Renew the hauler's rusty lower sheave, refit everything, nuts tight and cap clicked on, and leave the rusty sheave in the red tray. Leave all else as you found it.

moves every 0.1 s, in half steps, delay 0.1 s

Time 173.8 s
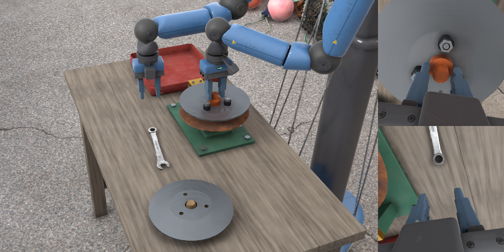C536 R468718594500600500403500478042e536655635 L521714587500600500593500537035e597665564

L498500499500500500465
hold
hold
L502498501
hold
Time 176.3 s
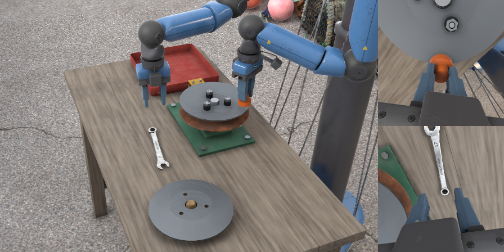C536 R474706564500600500403500477042e533646618 L549707571500600500554500584022e625667556

R504492484 L586524452500446500500
L586524452498448499500
L582524454498450499500
L576522458500452500500
L558518467500462500500
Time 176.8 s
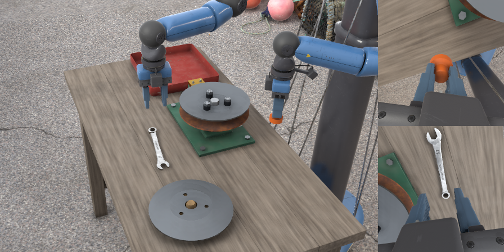C536 R475705561500600500403500477042e532645617 L572714559500600500508500600022e651660557

L538512479498476499500
L519506489498488499500
hold
hold
R500500500
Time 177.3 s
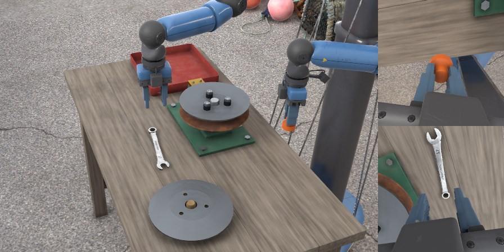C536 R475705562500600500403500477042e532645617 L577715556500600499496501600022e657657560

R500500500 L500500500
R500508500e498508499 L500508500e499510502
R500524500e500524500 L500524500e500524500
R500538500e500536500 L500538500e500536500
R500548500e500540500 L500548500e500540500
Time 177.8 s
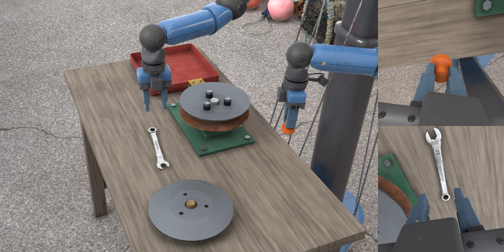C536 R475711562500600500403500477042e532649617 L577721556500600499496501600022e657662560

R500546500e500540500 L500546500e500540500
R500542500e500540500 L500542500e500540500
R500538500e500540500 L500538500e500540500
R502540501e500540500 L502538501e500540500
R500538500e500540500 L500536500e502540501
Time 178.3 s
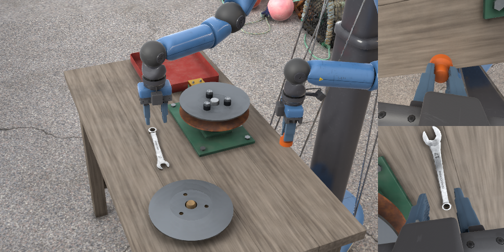C536 R475723561500600500403500477042e532660617 L577733556500600499496501600022e657673560

R500528500e500540500 L500528500e500540500
R500512500e500526500 L500512500e500526500
hold
hold
hold
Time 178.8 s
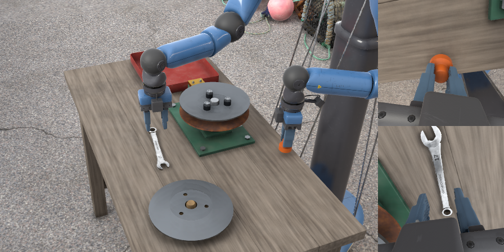C536 R475727561500600500403500477042e532666617 L577736556500600499496501600022e657679560

hold
R500516500 L500512500
R499534502 L500524500
R501550503500498500500 L500526500
R501562503 L500522500
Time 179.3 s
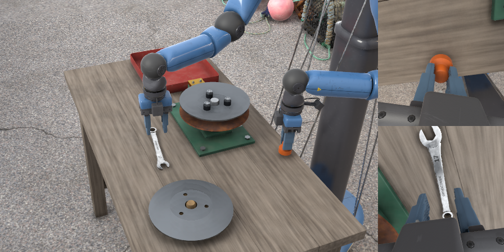C536 R475733562500600500403500476042e532666616 L577741556500600499496501600022e656679560

R501562503 L500512500
R499556502
R500544500
R500532500
R500516500
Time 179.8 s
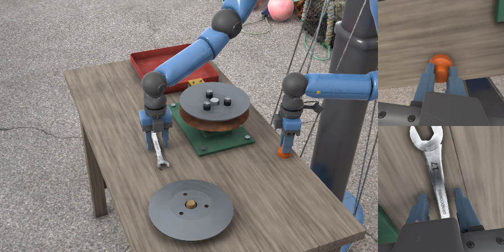C536 R475748562501600500403501476042e529662614 L577742556500600499496501600022e656679560

hold
hold
R502500501500500500460 L502500501500502500513
R502500501500500500460
R500500500500500500460 L500500500
R500500500500500500460
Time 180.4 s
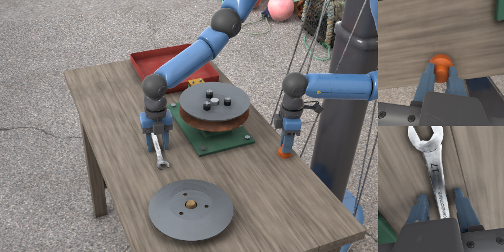C536 R475748562500600500403500476033e529662614 L577742556500600499497501600022e657679560

hold
hold
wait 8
R502496501 L500496500
R502484501e500486500 L500484500e500484500
R500466500e498464499 L500468500e500466500
